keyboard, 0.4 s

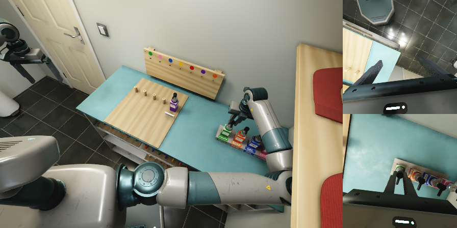R 374 721 445, 3 99 12, 96 0 -29, 23. L -635 587 602, 0 100 0, -99 0 -11, 128. Base. Camera 894, 3 82 57, 100 -4 0

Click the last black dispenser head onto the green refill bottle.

R> a1 f3 k2 j1 x23
